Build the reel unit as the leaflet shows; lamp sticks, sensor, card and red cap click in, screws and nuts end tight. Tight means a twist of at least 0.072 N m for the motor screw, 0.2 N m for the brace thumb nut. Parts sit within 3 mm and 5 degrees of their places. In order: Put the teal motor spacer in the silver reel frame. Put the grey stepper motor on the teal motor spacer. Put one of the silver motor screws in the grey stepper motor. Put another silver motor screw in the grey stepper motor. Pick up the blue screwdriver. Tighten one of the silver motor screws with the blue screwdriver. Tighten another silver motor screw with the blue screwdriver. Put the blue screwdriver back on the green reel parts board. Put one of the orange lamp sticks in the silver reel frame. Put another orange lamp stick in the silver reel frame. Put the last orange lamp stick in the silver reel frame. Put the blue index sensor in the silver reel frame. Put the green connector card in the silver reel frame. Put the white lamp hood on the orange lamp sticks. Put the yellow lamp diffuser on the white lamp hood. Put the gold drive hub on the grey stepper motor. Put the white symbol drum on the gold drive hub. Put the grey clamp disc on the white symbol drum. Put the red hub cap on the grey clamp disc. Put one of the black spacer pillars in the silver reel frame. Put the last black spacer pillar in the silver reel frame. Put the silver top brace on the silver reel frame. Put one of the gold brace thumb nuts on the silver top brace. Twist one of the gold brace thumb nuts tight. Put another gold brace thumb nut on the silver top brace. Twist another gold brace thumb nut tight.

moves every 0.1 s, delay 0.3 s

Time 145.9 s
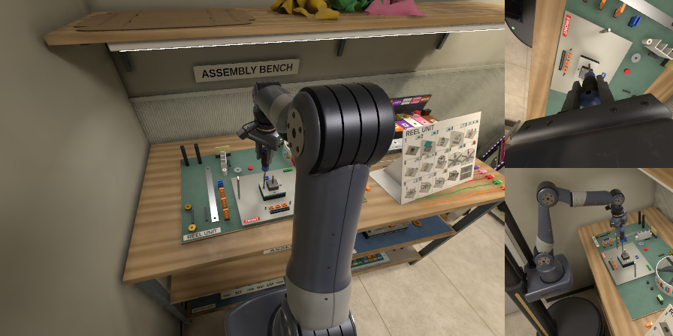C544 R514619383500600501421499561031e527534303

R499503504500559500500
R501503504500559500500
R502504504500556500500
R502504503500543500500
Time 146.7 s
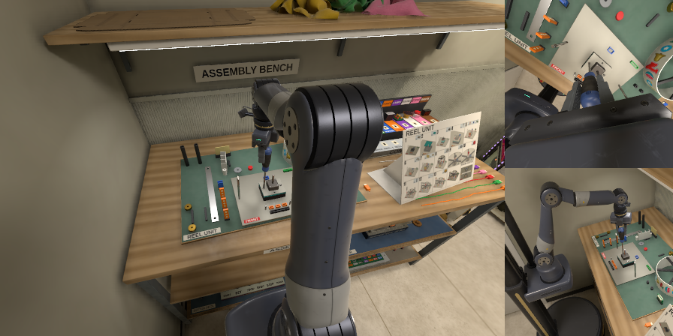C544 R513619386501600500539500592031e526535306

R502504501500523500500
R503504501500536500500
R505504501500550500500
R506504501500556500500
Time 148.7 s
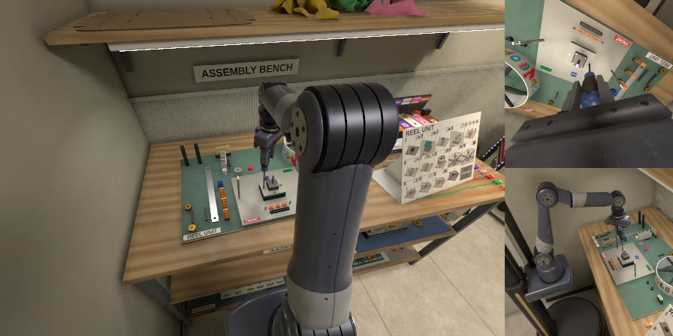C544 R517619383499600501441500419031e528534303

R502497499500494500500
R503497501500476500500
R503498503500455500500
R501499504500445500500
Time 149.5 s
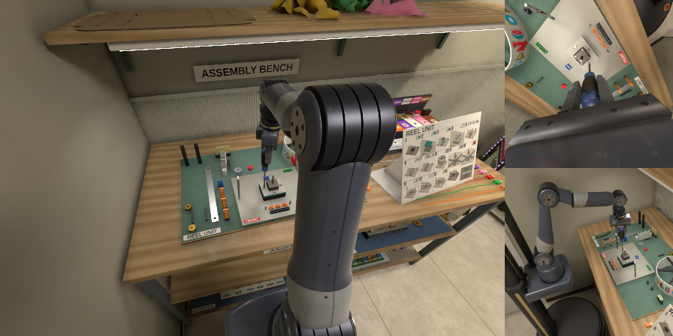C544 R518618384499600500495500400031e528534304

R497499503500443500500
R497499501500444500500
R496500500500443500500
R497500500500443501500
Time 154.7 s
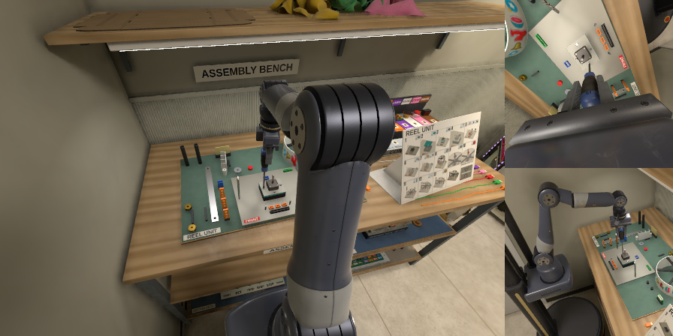C544 R518619384498600500487500401031e528535305

R501500500499500500500
R501499500
R502498499500498500500
R502497500500494500500
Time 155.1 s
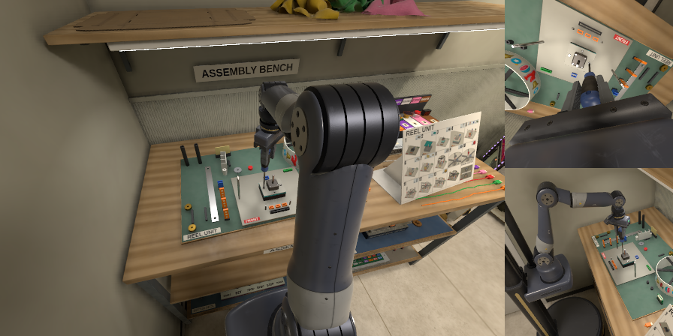C544 R517619383499600501440500420031e528534303

R501497501500475499500
R501498503500455499500
R502499503500445500500
R501499504500443500500
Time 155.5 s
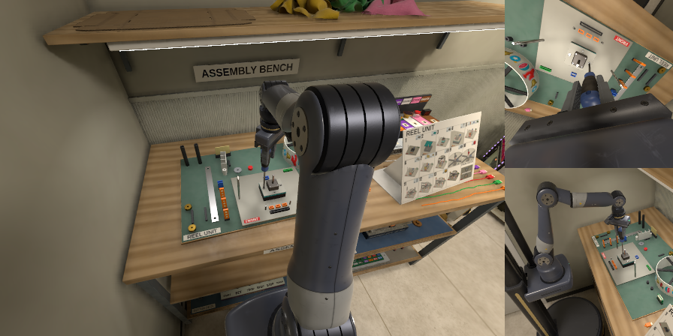C544 R517618383499600501445500417031e528534303

R499499505500443500500
R499500504500444500500
R498500503500444500500
R497499502500442500500
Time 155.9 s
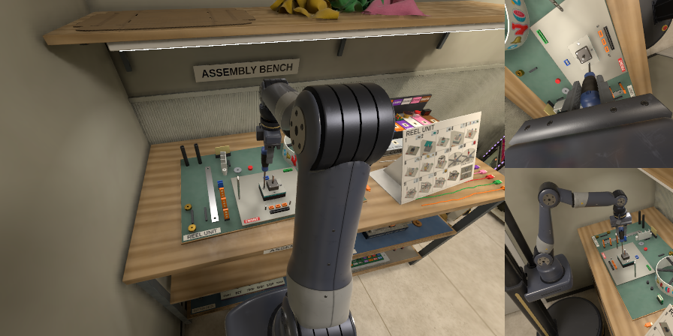C544 R518618384499600500505500400031e528535305

R497499501500444500500
R496500501500443500500
R496500500500443500500
R496499499500443500500
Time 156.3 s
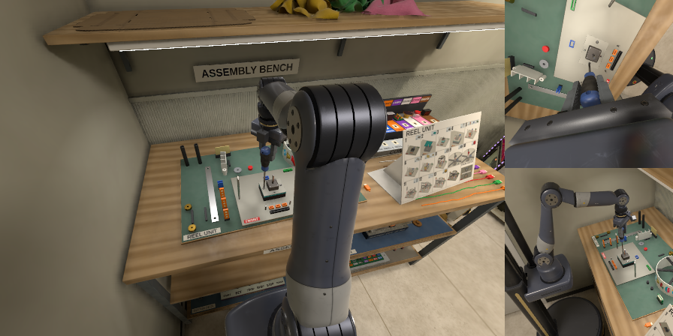C544 R517618386500600499584500446031e528536307

R496499498500443500500
R497499497500444500500
R498499496500444500500
R498499495500443500500
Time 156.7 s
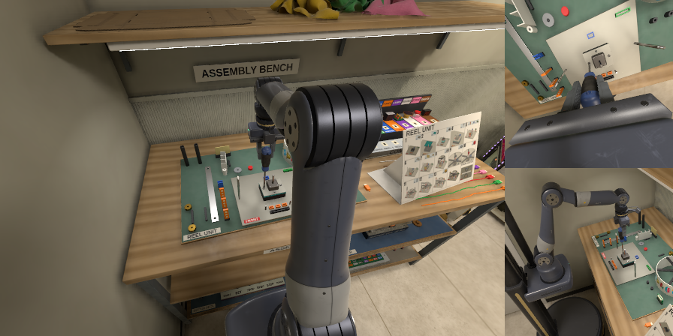C544 R515618387501600499596500528031e527536307

R498500495500444500500
R499499496500444500500
R501499496500444500500
R502499495500444500500
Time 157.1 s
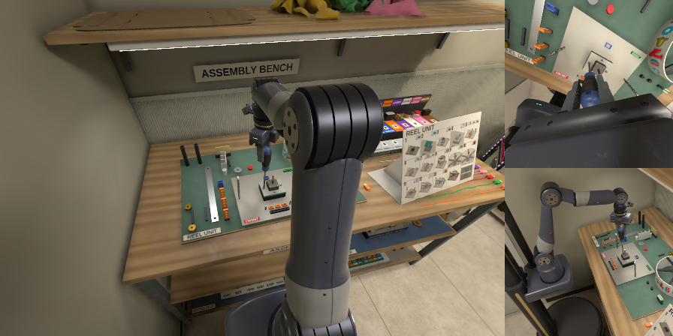C544 R513618385501600500543500590031e526535306

R502499495500443500500
R502500496500447500500
R502503498500467500500
R502506499
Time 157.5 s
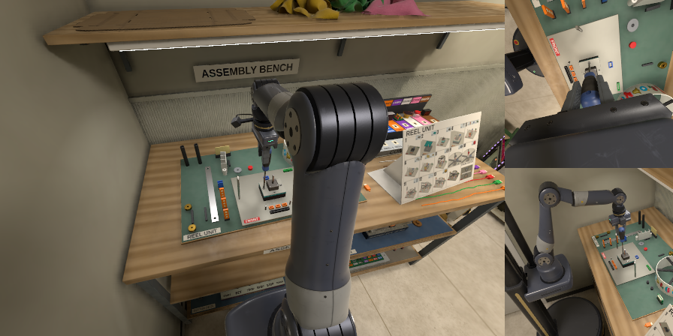C544 R513618384501600500471500596031e527535304

hold
hold
R499504501500524500500
R498504502500548500500
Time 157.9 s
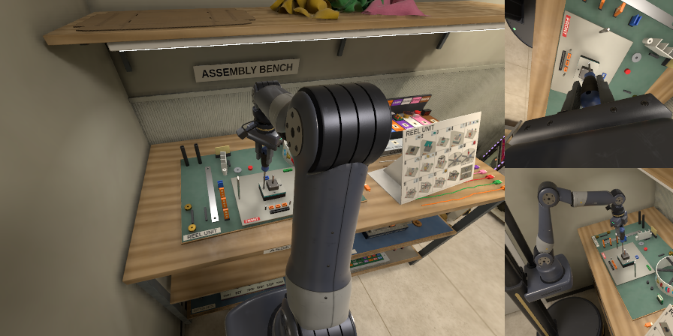C544 R514619383501600501421500562031e527534304

R499504503500558500500
R499504504500558500500
R500504504500558500500
R501504504500558500500
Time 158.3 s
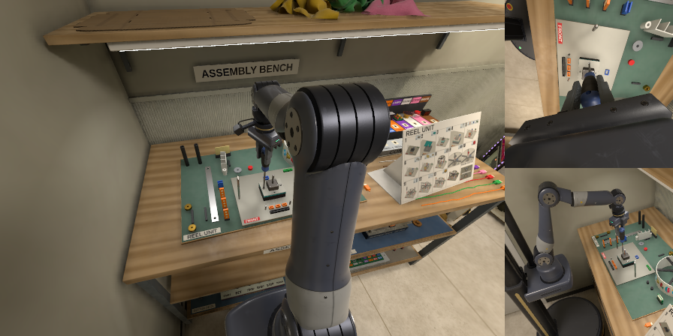C544 R513619384501600501446500584031e527535304

R504504504500558501500
R505504504500558501500
R504504503500560500500
R503504502500559499500
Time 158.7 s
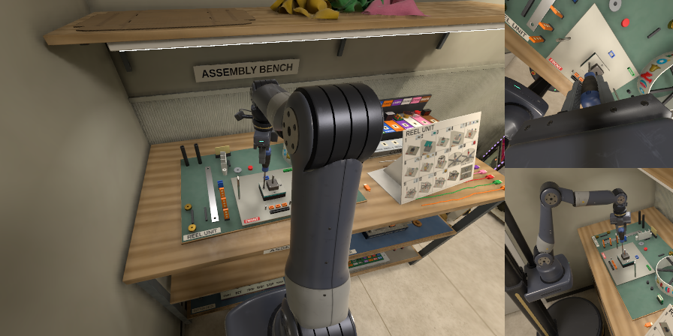C544 R513619385501600500528500596031e526535306

R505504501500559500500
R506504501500556500500
R499499500500484500500
R497499499
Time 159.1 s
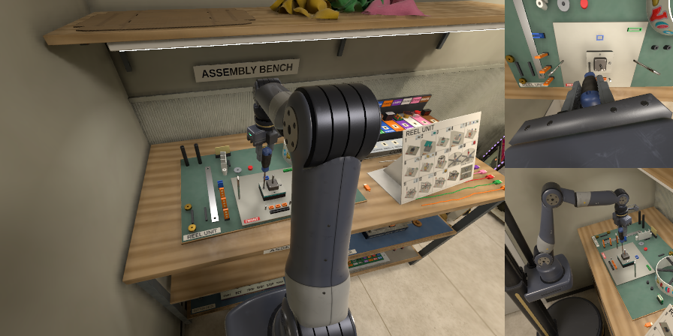C544 R514619387500600499586500551031e527536308

hold
hold
hold
R501500500
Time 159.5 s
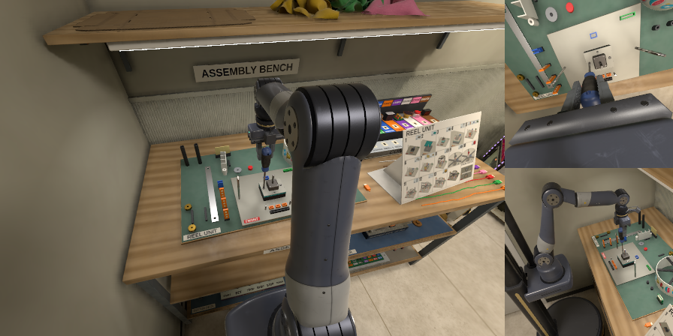C544 R515619387500600499595500532031e527536308

R501501500
R501501500500506500500
R500501499501513499500
R502501498501516500500
R502501500500515500500
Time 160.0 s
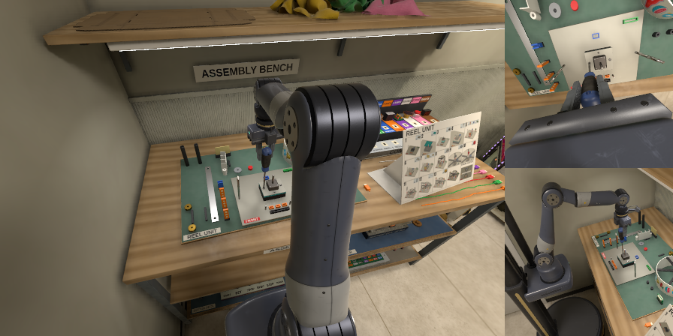C544 R515619387500600499594500535031e527536308

R502501500500510500500
hold
hold
hold
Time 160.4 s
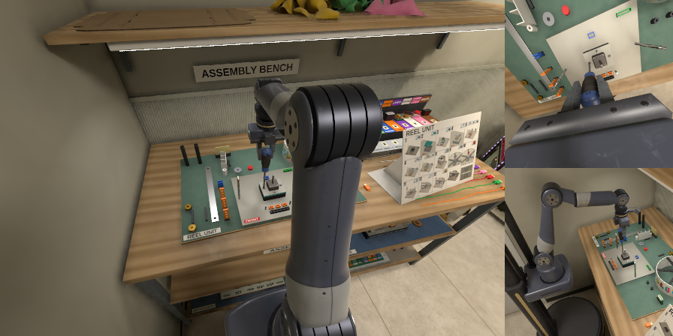C544 R515619387500600499598500518031e527536308

R501501500500506500500
R502501500500512500500
R502501500500514500500
R502501500500513500500
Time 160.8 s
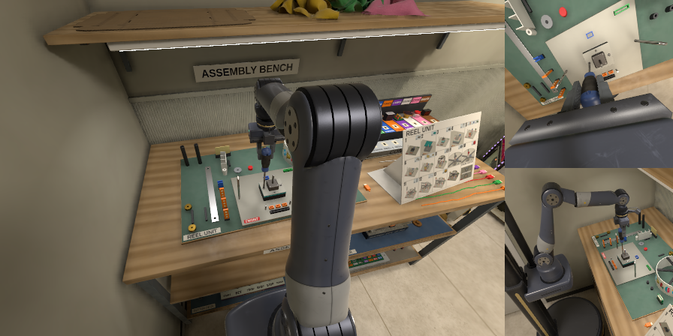C544 R515619387500600499599500513031e527536308

R502501500500509500500
hold
hold
hold
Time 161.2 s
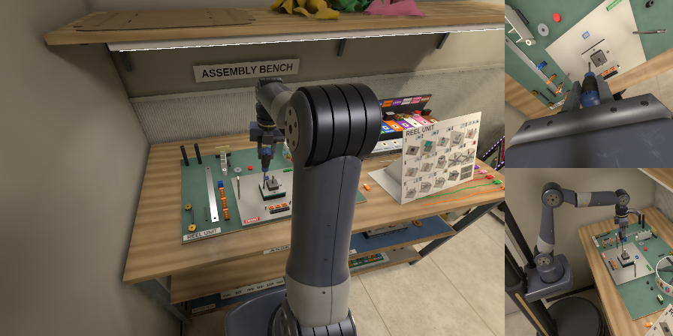C544 R515619387500600498600500496031e527536308

R499501498501497499500
R499499498501494499500
R500497500500493500500
R500493500500495500500
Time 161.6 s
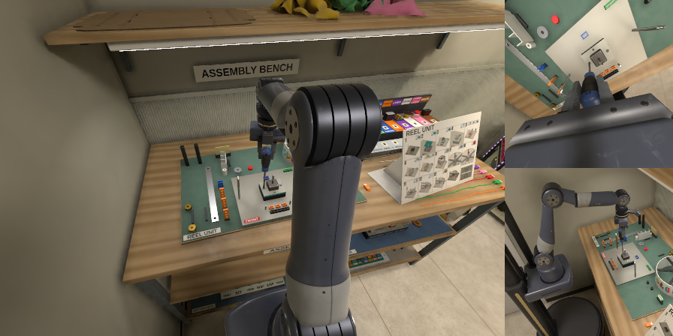C544 R516619387500600498600500494031e527536308

R501486499500497500500
R500477499
R501465499
R502455499500499499500
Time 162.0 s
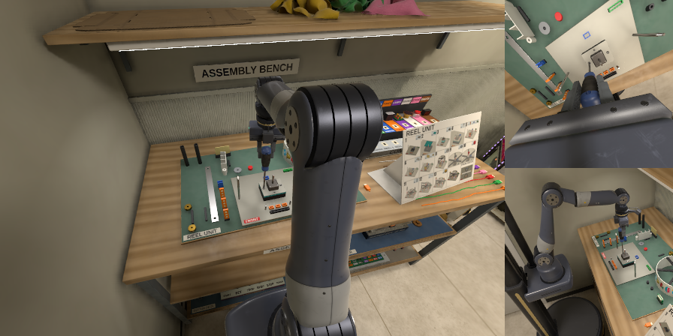C544 R515618387500600499600500502031e527536307

R514456500499494497500
R528465501498487494500
R543490502496479490500
R553513502495474487500
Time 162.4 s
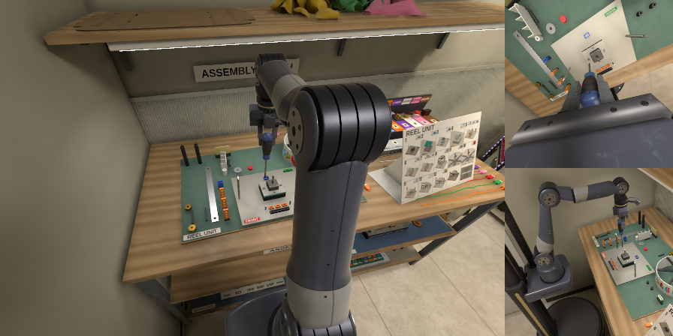C544 R516601387501600499600499505031e528535305

R558526502493472486500
R561529502491471486500
R561529502490471487500
R562530502488471487500
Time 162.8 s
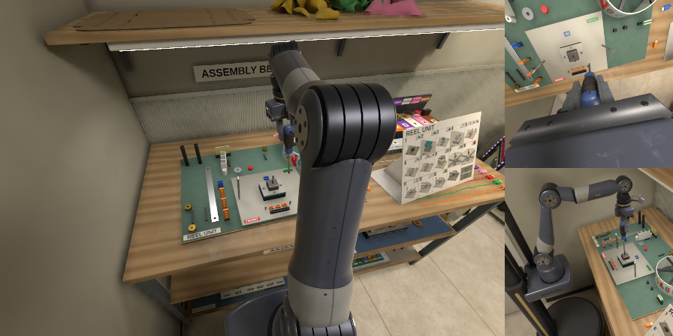C544 R535600388517598495592485537031e530535306

R560529501487472487500
R559530501485472486500
R558528502484474487500
R556528503483476488500
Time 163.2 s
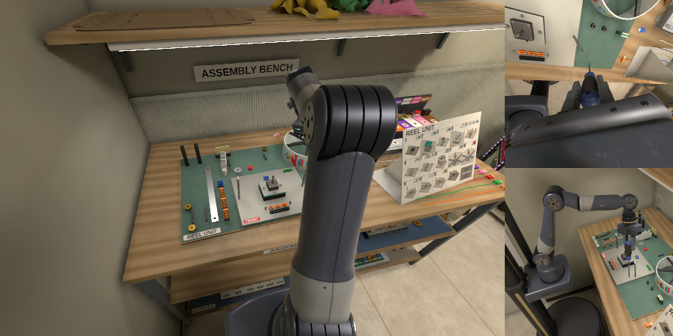C544 R558610389535593492569480569031e534537311

R548527502485480490500
R539528501487484492500
R522531500492490495500
R506534499498496499500
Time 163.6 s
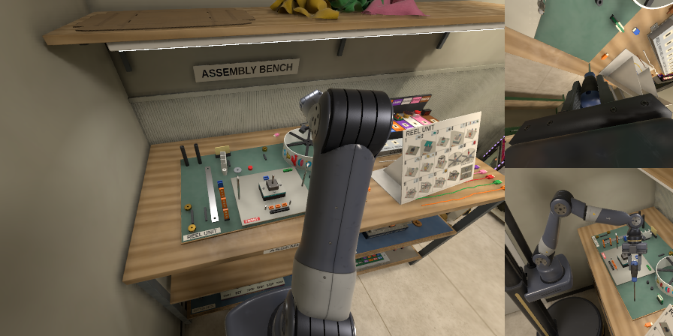C544 R585624390557581488531492595031e539542319

R493531500501499505500
R487526502502500511500
R482524502503500515500
R478531503504500519500
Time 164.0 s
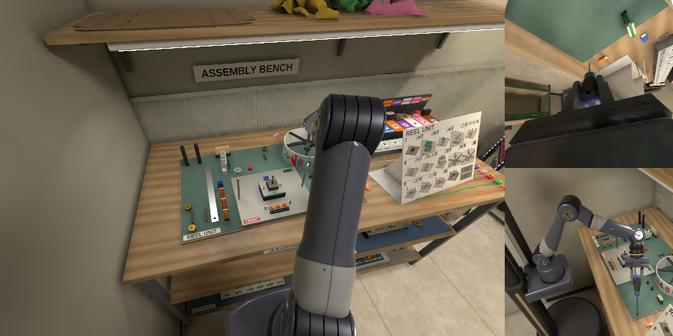C544 R592638390562578488519500598031e543548326

R482531503504500521500
R482529502504500520500
R485528502504500520500
R485528502504500519500
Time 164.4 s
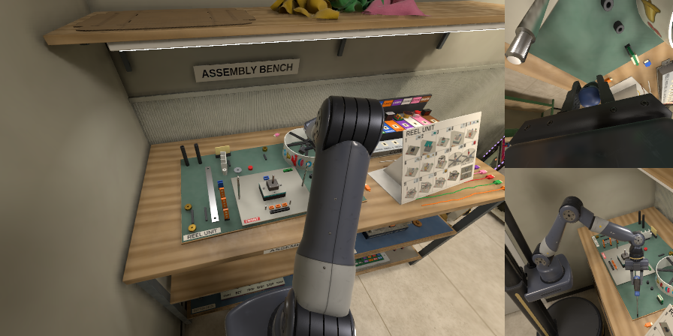C544 R584648392545589491519500598032e544549328

R488527502504501519500
R490526501504501518500
R493520500503500514500
R495514500502500510500
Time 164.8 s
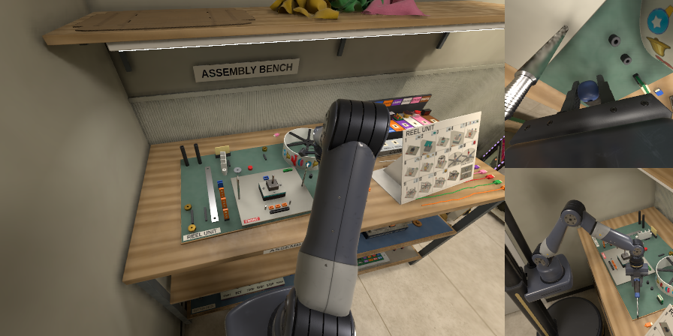C544 R578661393519598496518500598032e548552330

R496508500
hold
R499500500500500501500
hold
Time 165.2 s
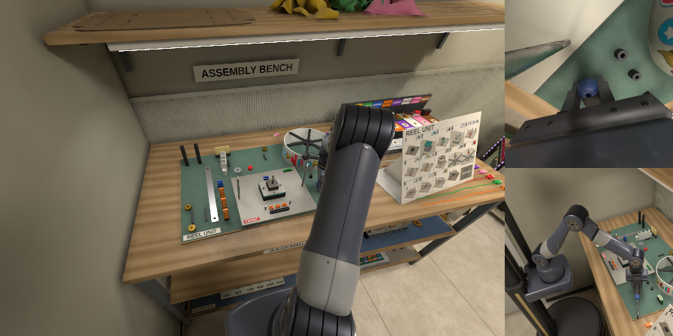C544 R575668394502600500519500598032e553556332

hold
R500499499501500501513
hold
hold
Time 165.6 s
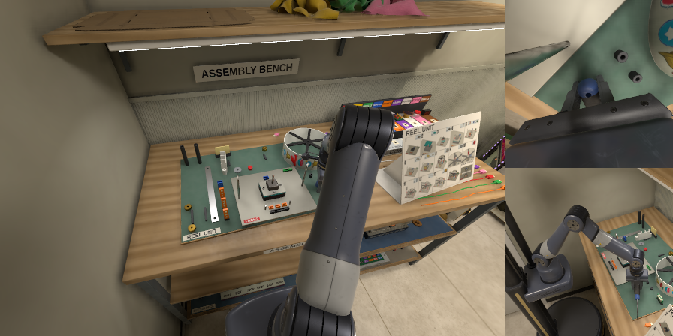C544 R575669394501600500519500598031e553556333

R500500499
hold
hold
hold
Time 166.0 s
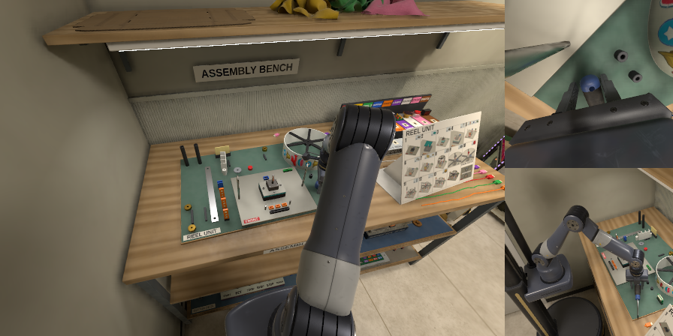C544 R575669394500600501519499598044e554556332

hold
hold
hold
R499499499
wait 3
R500488499
R500475499
R500461499
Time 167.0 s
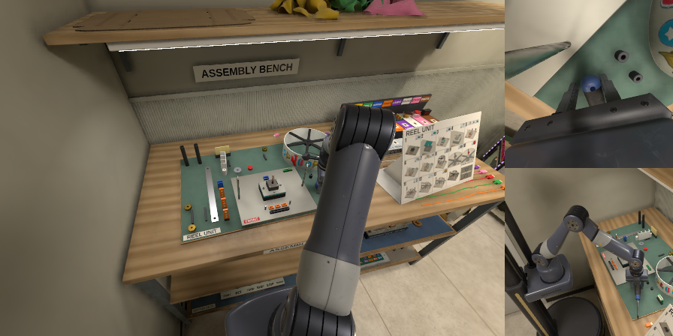C544 R574669394500600501519499598044e554556332

R497455496500499500500
R483463482500497500500
R467477466499495500475
R459488457499493500500
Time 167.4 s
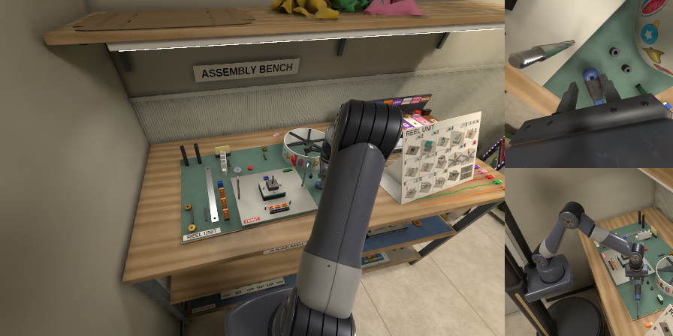C544 R574657393500600501519499598044e552552328

R457495455500493500500
R455497456500493500500
R453498458500493501500
R450498462500492501500
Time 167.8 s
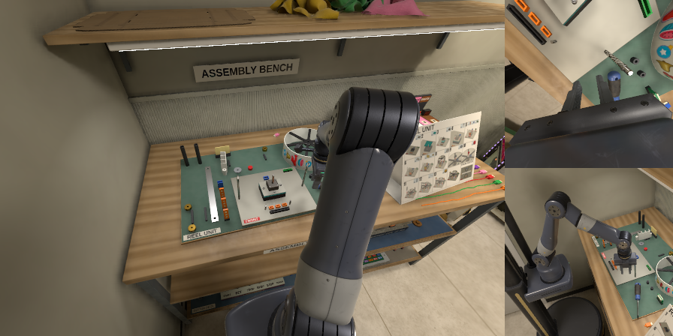C544 R560648379500600500511500599026e545541315

R448497468499492500500
R443497475499492500500
R440498482500492501500
R438498488500492501500
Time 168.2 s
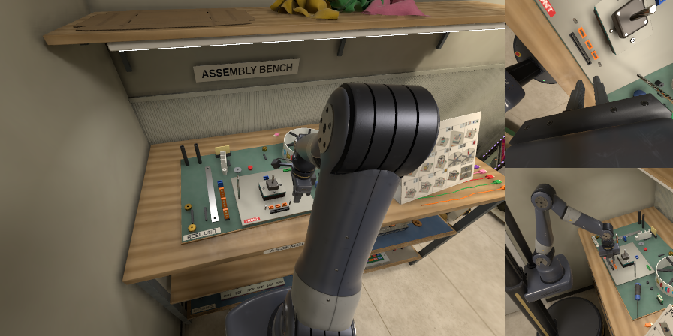C544 R539647362500600501500499600019e536533300

R439498494499493501500
R437498499499493501500
R437498502500493501500
R441498503500493501500
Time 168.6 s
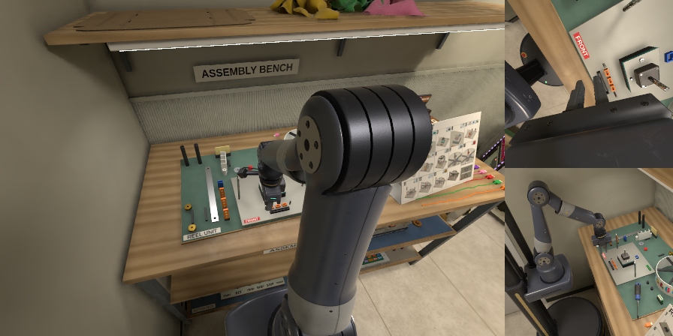C544 R517646355501600501489499599019e528531294

R446499503500494501500
R465506502500496501500
R482512501
R493509501
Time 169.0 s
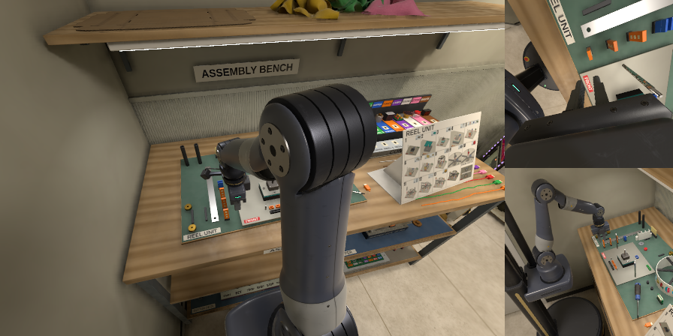C544 R488645355500600500478500597019e519533297

hold
R500500500
hold
hold
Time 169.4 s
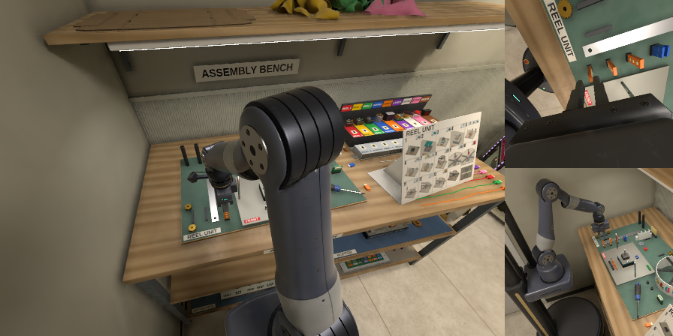C544 R480649356500600500475500597019e514535301

hold
R502499500
hold
hold
R501500500
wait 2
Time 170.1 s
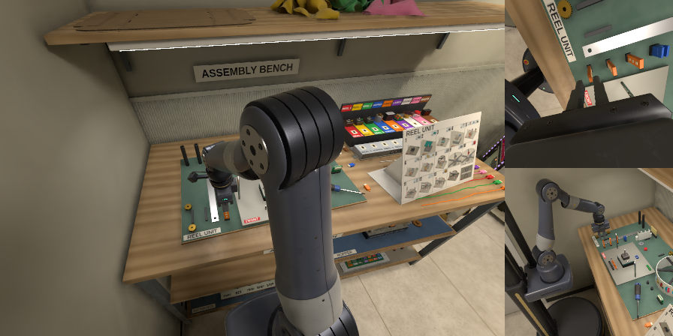C544 R480649356500600500475500597019e514535301

R500507501500501500500
R500514502500502500500
R500518502499502500500
R501518500
R501515500
R501510500
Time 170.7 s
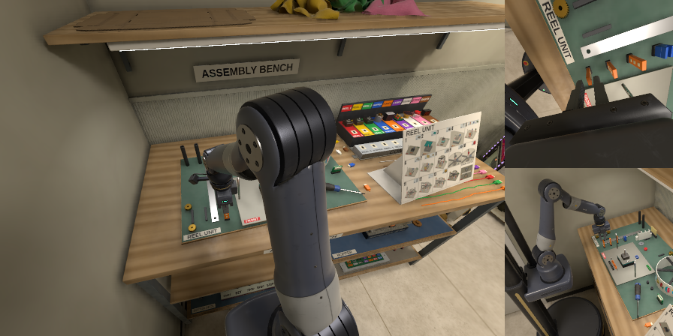C544 R480652356500600500477500597019e513536303

R501504500
R501501499
hold
R501499499501500500481
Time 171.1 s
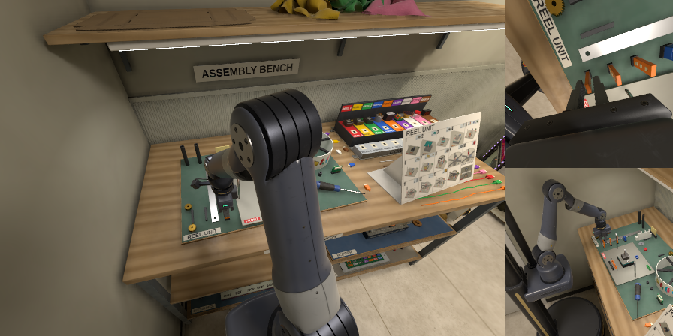C544 R480659357500600499478500597019e510539307

hold
hold
hold
hold
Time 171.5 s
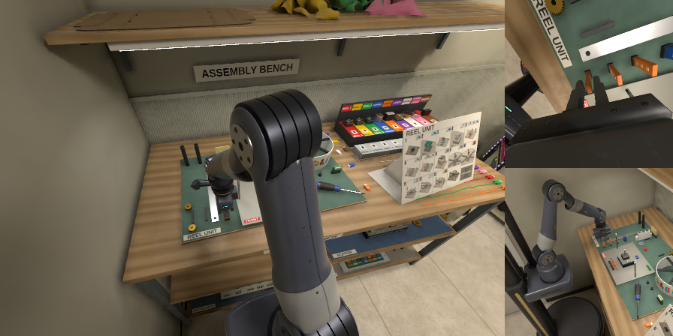C544 R480659357500600500478500597015e510539307

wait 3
R500489500
R503478501
R515473503
R530475507
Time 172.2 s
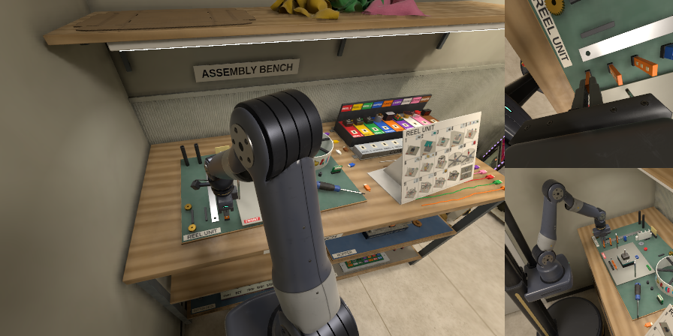C544 R480659357500600500478500597006e510539307

R545482511
R556490513500499500500
R562493515
R561494515500499499500
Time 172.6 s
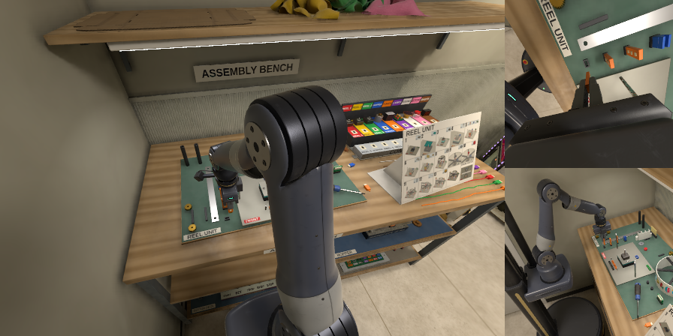C544 R486649358499600500478499597006e516535301

R562494515
R559496514
R552503512500499499500
R542512510
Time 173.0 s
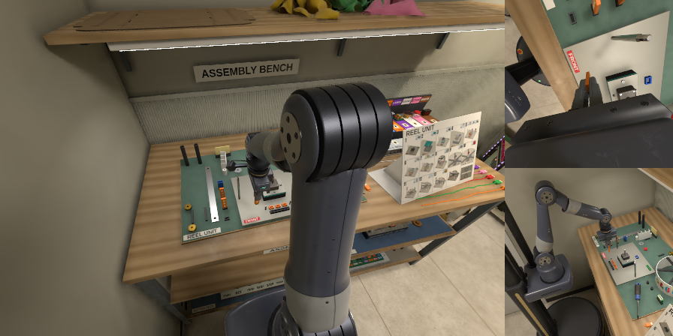C544 R511645364499600500476500597006e526533300

R523519506
R509521502
R501514500
hold
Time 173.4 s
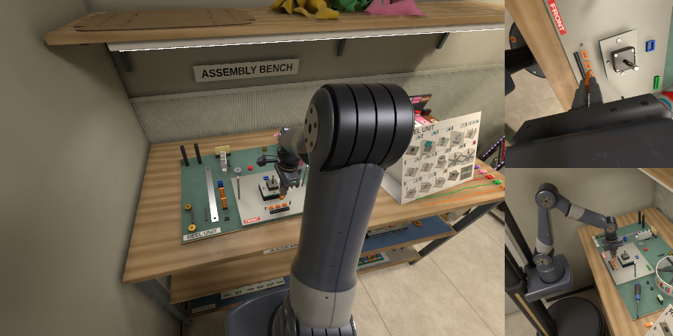C544 R533646369499600500475500597006e533534304

hold
hold
hold
R500500499
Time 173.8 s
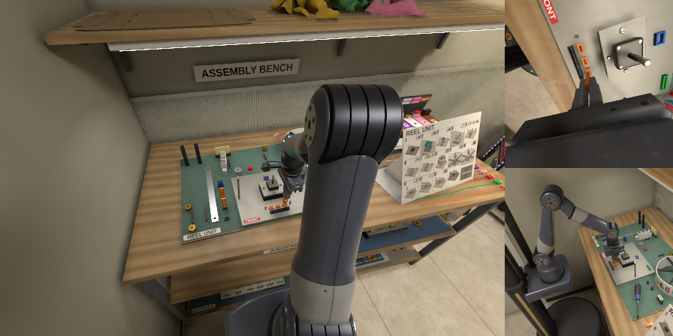C544 R535652370500600500475500597006e534536308

R499500499
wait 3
R501503499
R501506499
R501508499
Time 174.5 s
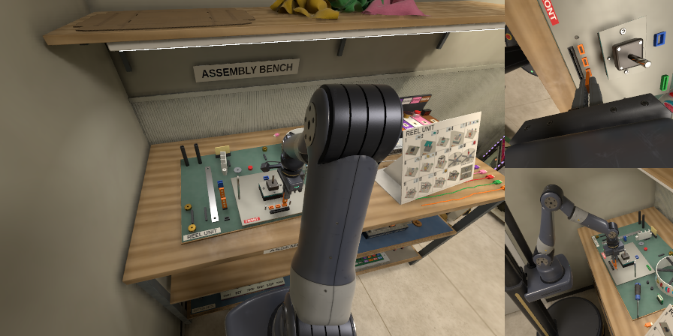C544 R535652370500600500475500597006e533536308

R500507500
R500507499
R500507499
R500506499500500500500
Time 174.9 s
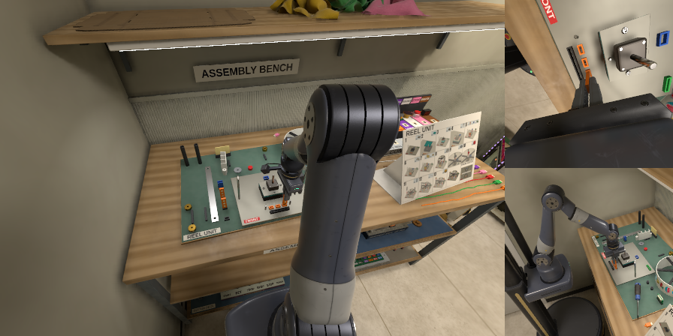C544 R535655370500600500475500597006e534537310

hold
hold
R500502499
R500501499
R500500499
